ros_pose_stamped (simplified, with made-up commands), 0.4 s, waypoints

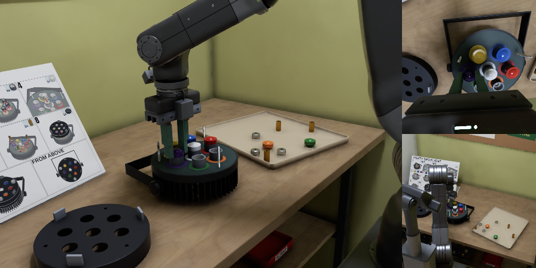R 512 152 103, 0 0 -100, -9 -100 0, 28. Base. Camera -49 677 414, 64 -69 -34, -74 -67 -4
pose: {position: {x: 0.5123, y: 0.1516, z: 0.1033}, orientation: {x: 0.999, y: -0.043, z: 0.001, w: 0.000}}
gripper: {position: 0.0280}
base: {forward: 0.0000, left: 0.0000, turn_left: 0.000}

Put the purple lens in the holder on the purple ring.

pose: {position: {x: 0.5126, y: 0.1511, z: 0.1018}, orientation: {x: 0.999, y: -0.043, z: 0.001, w: 0.001}}
gripper: {position: 0.0400}
base: {forward: 0.0000, left: 0.0002, turn_left: 0.000}
